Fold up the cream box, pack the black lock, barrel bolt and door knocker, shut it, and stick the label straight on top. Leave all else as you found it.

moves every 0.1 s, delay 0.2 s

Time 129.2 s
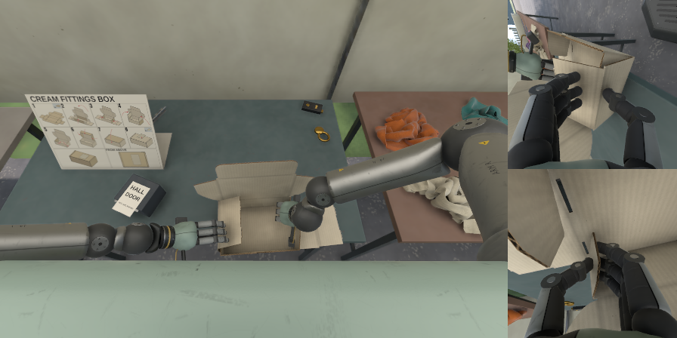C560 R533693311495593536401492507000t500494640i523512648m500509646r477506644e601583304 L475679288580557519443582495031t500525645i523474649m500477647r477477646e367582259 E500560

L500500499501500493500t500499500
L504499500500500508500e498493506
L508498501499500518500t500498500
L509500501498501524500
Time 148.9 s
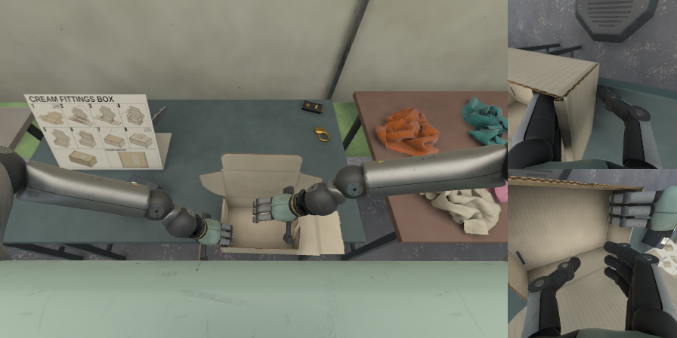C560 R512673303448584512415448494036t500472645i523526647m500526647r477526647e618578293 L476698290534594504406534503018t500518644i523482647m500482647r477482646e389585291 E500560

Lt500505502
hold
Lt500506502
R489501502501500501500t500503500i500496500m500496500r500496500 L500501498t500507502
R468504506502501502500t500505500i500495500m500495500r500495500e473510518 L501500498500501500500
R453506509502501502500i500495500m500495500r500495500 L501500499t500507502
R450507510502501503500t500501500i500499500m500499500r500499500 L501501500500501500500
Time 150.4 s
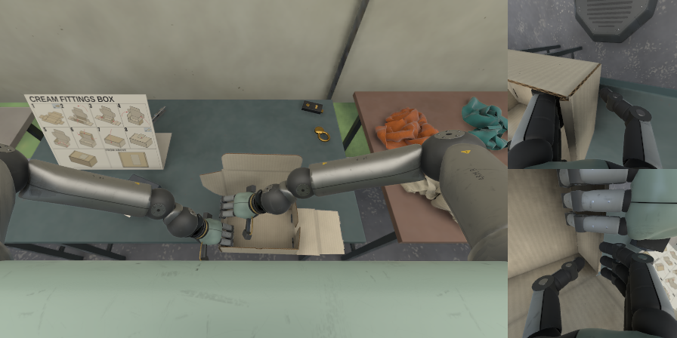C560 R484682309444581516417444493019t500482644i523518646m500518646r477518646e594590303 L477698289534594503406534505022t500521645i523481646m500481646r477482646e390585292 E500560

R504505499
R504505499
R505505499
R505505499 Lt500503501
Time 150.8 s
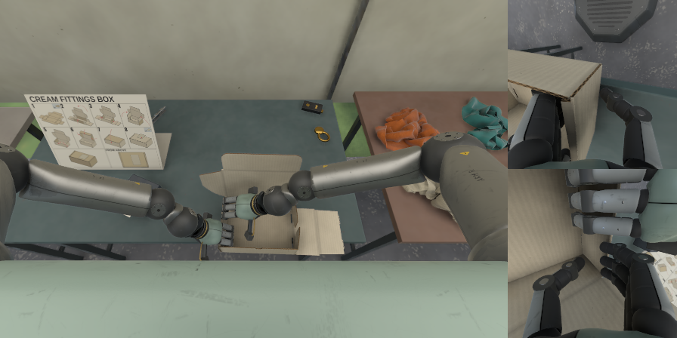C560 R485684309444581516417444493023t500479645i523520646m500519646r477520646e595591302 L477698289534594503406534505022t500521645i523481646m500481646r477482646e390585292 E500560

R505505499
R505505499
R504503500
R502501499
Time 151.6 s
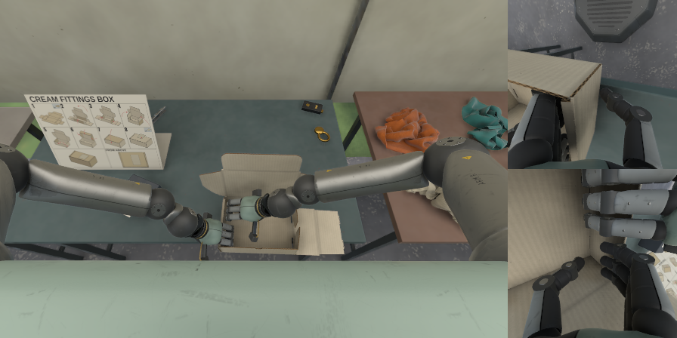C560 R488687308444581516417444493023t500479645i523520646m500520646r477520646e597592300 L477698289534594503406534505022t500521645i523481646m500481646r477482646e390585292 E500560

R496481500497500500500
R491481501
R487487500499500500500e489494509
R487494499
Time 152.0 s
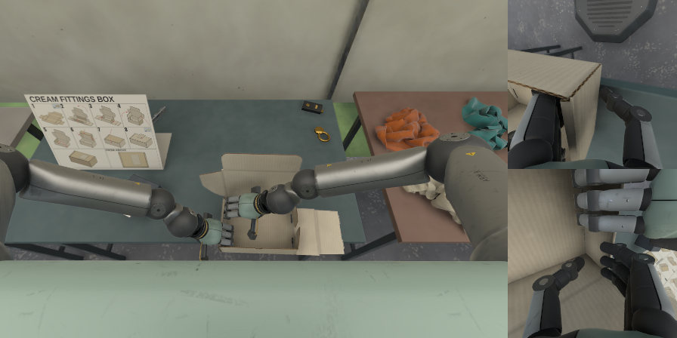C560 R486682309444582514417444494023t500479645i523520646m500520646r477520646e596590302 L477698289534594503406534505021t500521645i523481646m500481646r477482646e390585292 E500560

R492501500
R497505499
R501507499
R503507499
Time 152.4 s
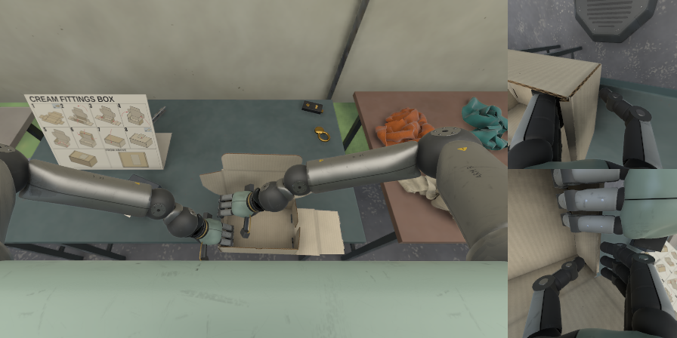C560 R483681309444582513417444495023t500479645i523520646m500520646r477520646e593590304 L477698289534594503406534505021t500520645i523481646m500481646r477482646e390585292 E500560

R504506500
R505507499i500498500
R506508499
Ri500495500 Lt500502501
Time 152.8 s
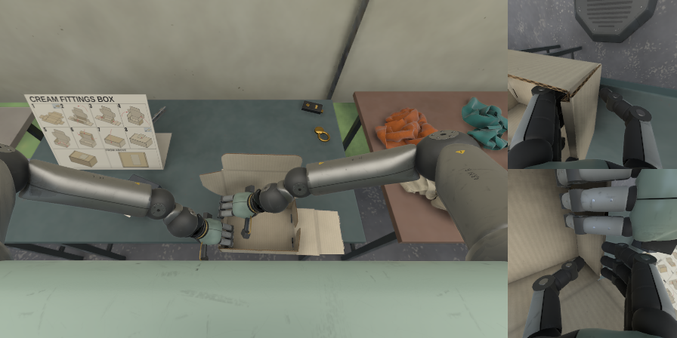C560 R483683309443581513418443495024t500479645i523523646m500521646r477520646e593591303 L477698290534594503406534505021t500520645i523481646m500481646r477482646e390585292 E500560

R504507499i500493500m500497500
Ri500491499
R503506499500500498500i500490499m500495499
Ri500488499m500494499
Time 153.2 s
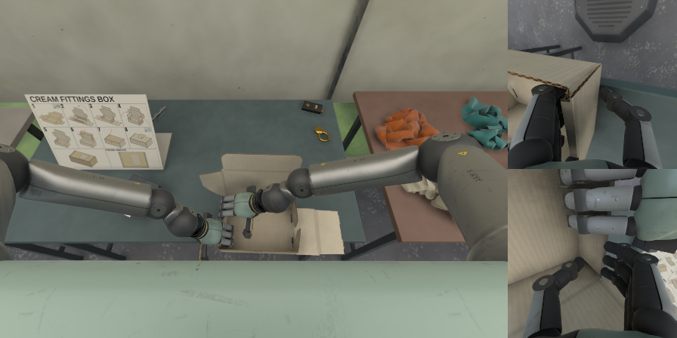C560 R484684309442581513418442495027t500479645i523526647m500524647r477520646e594591303 L477698290534594504406534505021t500520645i523481646m500481646r477482646e390585292 E500560

Ri500487498m500493498
R503507499i500486498
R503509499i500486498m500493498
R504511499i500485497m500492498
R505512498m500492499
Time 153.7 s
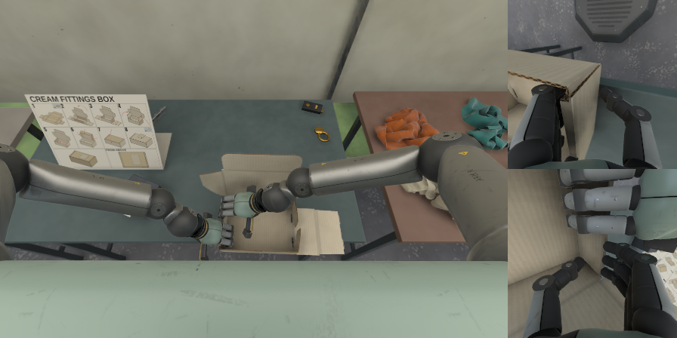C560 R484683309442580513419442495026t500479645i523525647m500523647r477520646e594591303 L477698290534594503406534505021t500520645i523481646m500481646r477482646e390585292 E500560

R506513498i500485497
R506514499i500484497
R506514499i500483497m500491498
Ri500482496m500490498
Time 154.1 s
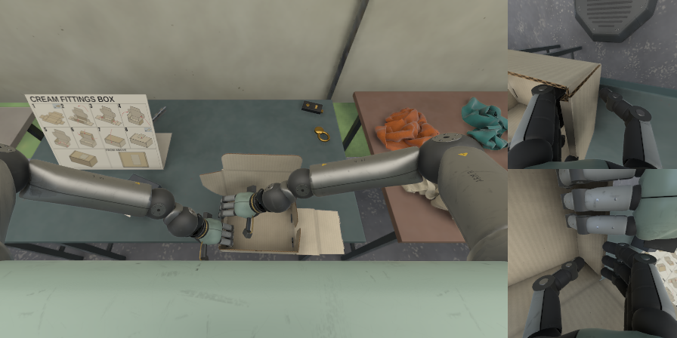C560 R483684309441580513419441495026t500479645i523525647m500522647r477520646e594592303 L477698290534594504406534505021t500520645i523481646m500481646r477482646e390585292 E500560

Ri500481496
Ri500480496
Rm500489497
R504509499i500479495
R502503499i500478495
R502496499m500489496e495495505
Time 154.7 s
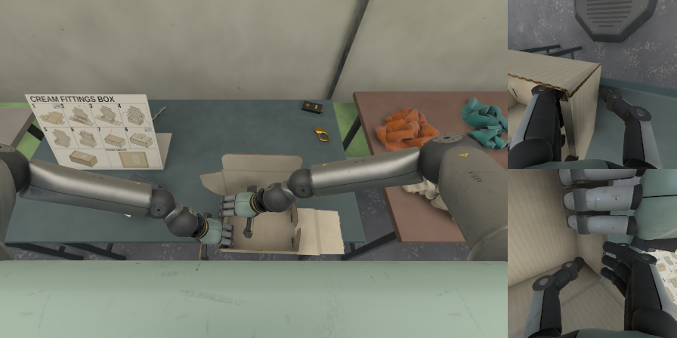C560 R484684310440579512420441495026t500479645i523524647m500522647r477520646e595592303 L477698290534594504406534505021t500520645i523481646m500481646r477482646e390585293 E500560

R505491499i500480495m500491497e500491505
R514487497i500485495m500499500e510489501
R526484495501500498500i500491496m500506502e522485497
R539485491501501498500t500497500i500509501m500511502r500503500e533483490
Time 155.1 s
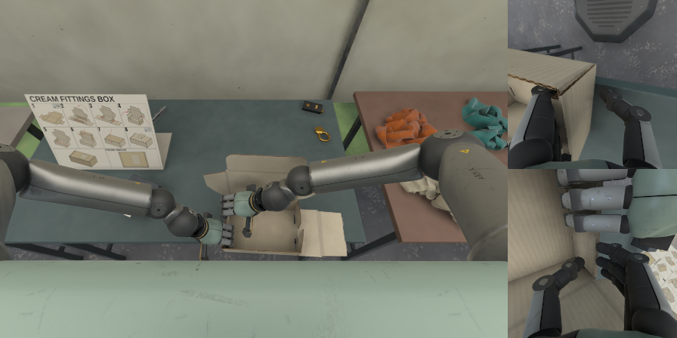C560 R484681309443581513418443495015t500479645i523511646m500512644r477520646e595590303 L477698290534594503406534505021t500520645i523481647m500481647r477480647e390585292 E500560

R549489488500501497500t500494500i500517503m500512501r500506500e540483483 L501500499r500500499
R554492486500500497500t500494500i500519504m500509501e544482477 L502500500500500501500t500506501i500498500m500498500r500498500
R556493486501500498500t500500501i500510502m500501500r500499500e546480471 L503499500500500504500t500504501i500499500m500499500r500499500
R555495487503500500500t500499500i500508501m500502500r500501500 L504498501500500505500t500508501i500496500m500496500r500496500
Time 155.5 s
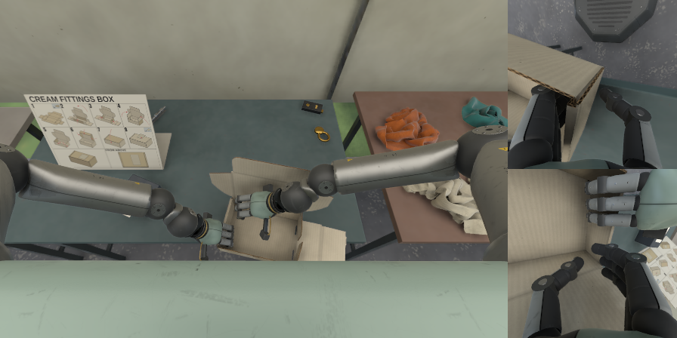C560 R499675306446583514416446496026t500477645i523511644m500521646r477522646e608583299 L477698289534594503406534505022t500520645i523481647m500481647r477481646e390585292 E500560

R556496487505499502500t500496500i500508501m500505500r500504500 L505498501500500505500t500504501i500499500m500499500r500499500
R557497486505499503500t500493499i500509500m500507500r500507500 L504498501500499506500t500503500i500497500m500497500r500496500
R556498486505499503500t500494500i500507500 L504498501499499506500t500499499i500499500m500499500r500499500
R551499488501503505500i500504500 L503498501499500506500t500502499i500496500m500496500r500496500
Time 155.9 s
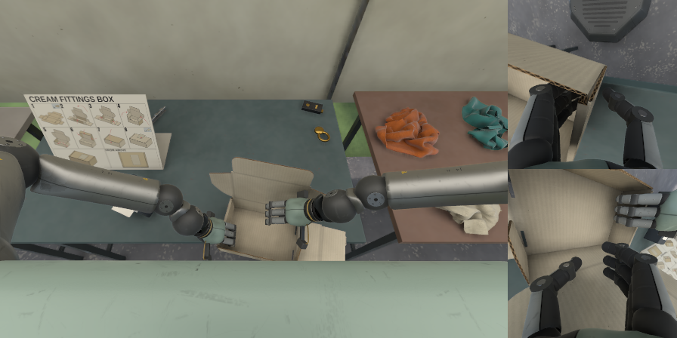C560 R527673299445582518416446493036t500473645i523526646m500527646r477526646e634573275 L478697290527596503404526505030t500526646i523478647m500478647r477479646e396586296 E500560

R544500490494508507500 L503498502500500506500t500499499i500499500m500499500r500499500
R539501492488511509500r500501500 L503499502500500505500t500503500i500496500m500496500r500496500
R537503492485513510500 L503499501499500505500t500501500i500499500m500499500r500499500
R540509489489509509500 L502499501499500506500t500504500i500496500m500496500r500496500
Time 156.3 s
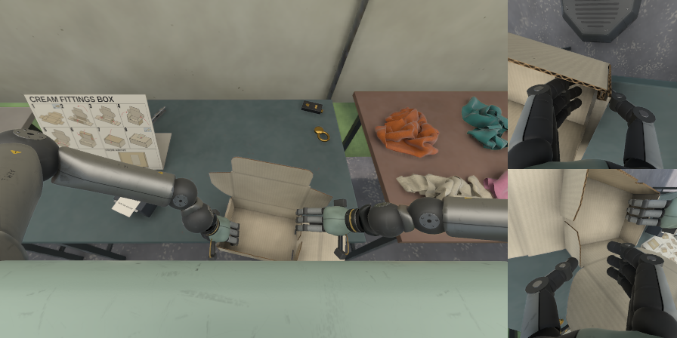C560 R546672296441578520420440498044t500468645i523531646m500530646r477530646e642567259 L479697291519598502402519504033t500526645i523476647m500476647r477476646e401586300 E500560

R546517483496501507500 L503498501500500506500t500501500i500499500m500499500r500499500
R547524480500498505500 L503499501500500506500t500504500i500496500m500497500r500496500
R544531481501498503500 L503499501499500506500t500501500i500499500m500499500r500499500
R535535486501499502500 L503499500499500505500t500504500i500496500m500496500r500496500
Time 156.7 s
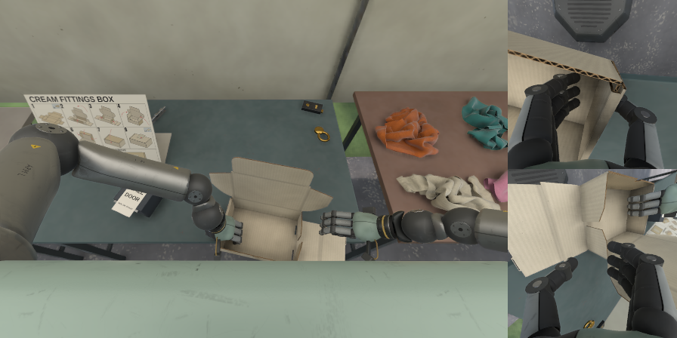C560 R564676290433572516430431516045t500468645i523531646m500531646r477531646e646562247 L480696292511599501401510504038t500529645i523473647m500473647r477473647e408587304 E500560

R526537490 L502500501500500505500t500501500i500499500m500499500r500499500
R515537493 L502500501500500506500t500503500i500497500m500496500r500497500
R503536496 L503499501499500506500t500506500i500494500m500494500r500494500
R488527499 L502502500500499505500t500509500i500491500m500491500r500491500
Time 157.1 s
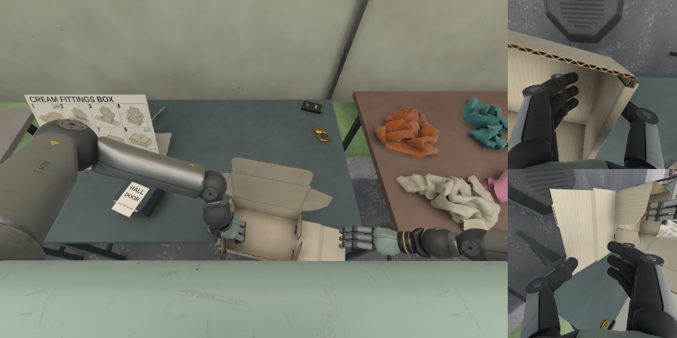C560 R581693284430569515432428514045t500468645i523531646m500531646r477531646e643570251 L481696293501600501400501504043t500531645i523470647m500470647r477470647e418588308 E500560

R475514500 L500505499500500503500t500510500i500490500m500491500r500490500
R473498500500500501500 L499508498500500502500
R478484499501500504500 L499508499500500502500m500496500
R487472499502500508500 L499505499
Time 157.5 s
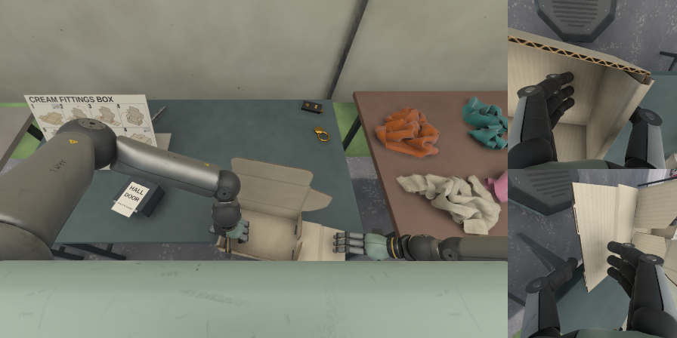C560 R576703283429569515432428514045t500468645i523531646m500531646r477531646e640577255 L482698293495600500400495504058t500538645i523462647m500463647r477462647e422589308 E500560

R495463499503500512500t500501500
R497459499503500517500 Lm500497500
R495460499504500521500t500505499i500498500m500498500r500498500 Li500497501
R490464498505500523500t500512497i500495499m500495499r500495499 Lm500496501r500497501
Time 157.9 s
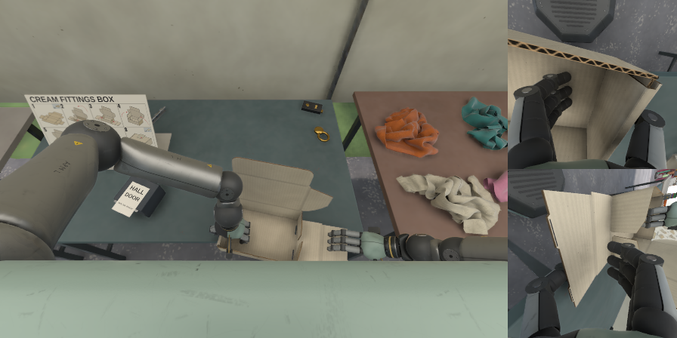C560 R571692284422560517441420512045t500468645i523531646m500531646r477531646e642574252 L483699293494600500400494504064t500542645i523460646m500461646r477460646e424590309 E500560

R486467498505500523500t500518494i500491498m500491498r500491498
R481471499505500523500t500517494i500492498 Li500496501m500495501
R476475499506500524500t500514496i500494499m500494499r500494499 Lr500497501
R472479499506500525500t500504499i500499500m500499500r500499500 Li500496501r500496501
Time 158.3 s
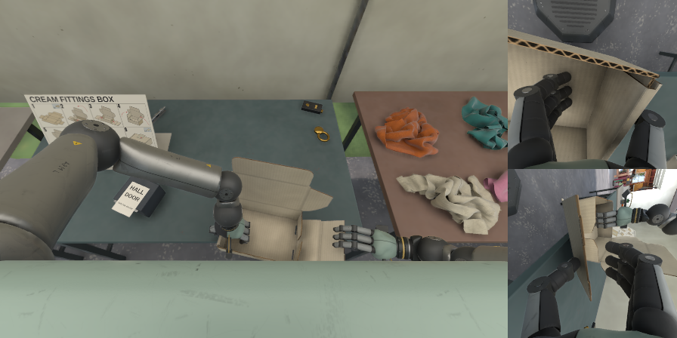C560 R566675283407531520470405507033t500475643i523526646m500526645r477526646e643574249 L482699293494600500400494504064t500542645i523460646m500461646r477460646e424590309 E500560

R469482499505500525500t500501502i500498501m500497501r500497501 Lm500495501
R471492500505500521500t500501502i500497501m500497501r500497501 L499505499i500495501
R476504501504501516500t500489505i500501502m500501502r500501502 Lm500494501
R484517504502501509500t500487504m500503501 Lm500494500r500496500
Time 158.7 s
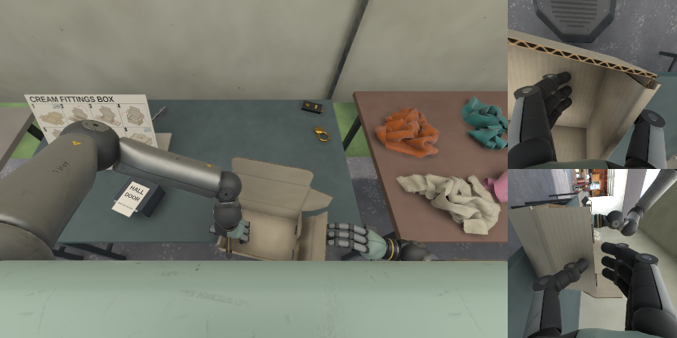C560 R555665284402494520506400499019t500485641i523522645m500521645r477522645e637590248 L482699293495600500400495504065t500542645i523460647m500460647r477460647e424590309 E500560

R491526506t500486504
R495521505t500489503 Lm500494500r500496500
R498509502t500492502r500501500
R499501500500500500500 Li500494501
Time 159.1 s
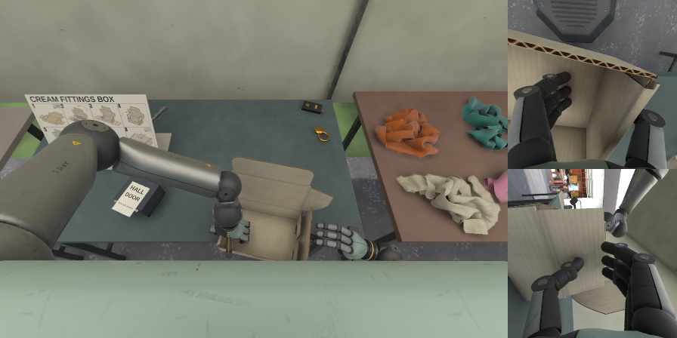C560 R548673286405478520521402495030t500475645i523522647m500523646r477522647e623610243 L483699293495600500400495504066t500542645i523460646m500459646r477459646e424590309 E500560

Rt500497500
R499500500t500499500 Lr500495501
R497507502500500499500t500501500
R495516504500500498500
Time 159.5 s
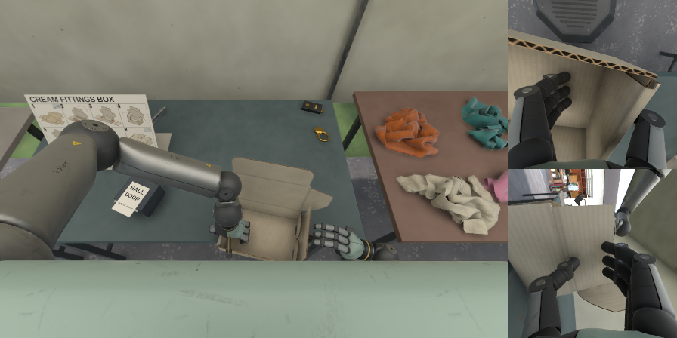C560 R548674286405478520521402495035t500470646i523522647m500523646r477523647e622611243 L483699293495600500400495504067t500542645i523460646m500458646r477459646e424590309 E500560

R493514505499500493500t500502499 Lm500496501
R493506504498500487500t500501499 Li500493501
R495500503498500483500t500501499 Lm500497501
R494498501498500479500t500501500e531451528 Li500493500r500495500
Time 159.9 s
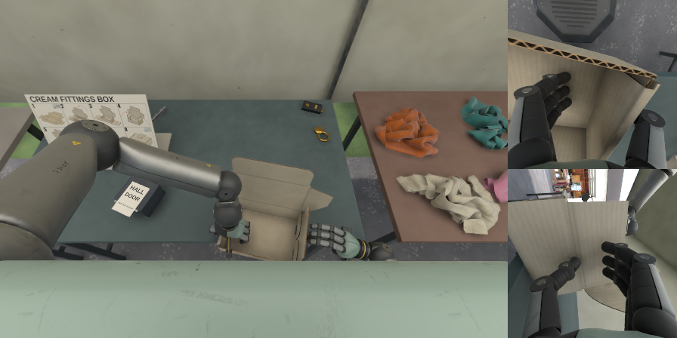C560 R546679287404483520517402496032t500473646i523522647m500523646r477523647e620612245 L483699293495600500400495504067t500542645i523460647m500457646r477459647e424590309 E500560

R492497500497499475500 Lm500498501
R491497499497499473500
R491497499497499472500t500501500
R491498499498499473500
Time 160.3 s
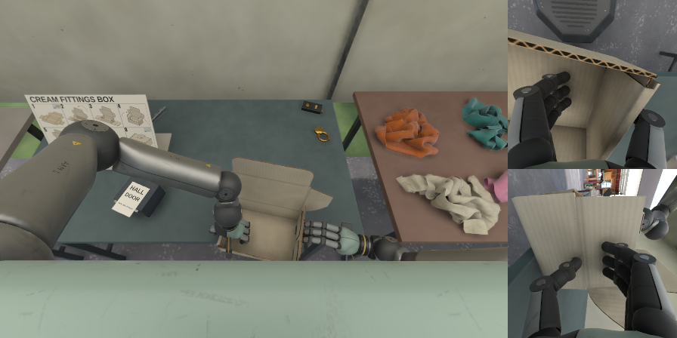C560 R544679288403513520486401500031t500474645i523522647m500523646r477523647e633593257 L483699293495600500400495504067t500542645i523458646m500458647r477458647e424590309 E500560

R490499499498498473500 Lm500497501
R490501499498498472500 Li500497501
R490502500498499473500i500499500 Lm500497501r500498501
R491503501498500473500
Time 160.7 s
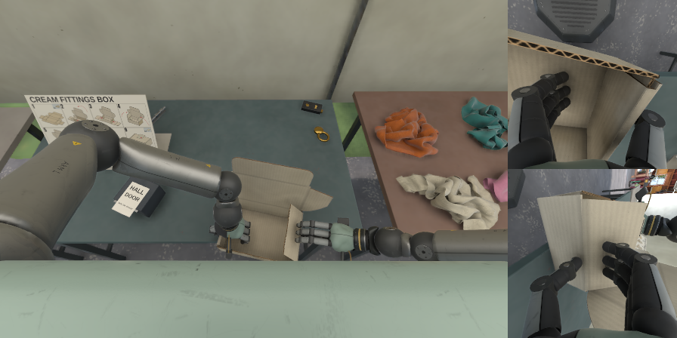C560 R540680288419556517444417502030t500475645i523524647m500523646r477523647e640575260 L483699293495600500400495504066t500542645i523457646m500458647r477457646e423590309 E500560

R491504501497500472500e487503530 Li500498501
R491506500497500472500e479507542
R491507500498500473500i500497500 Li500498501r500499500
R491508500497500473500 Li500499501m500497500
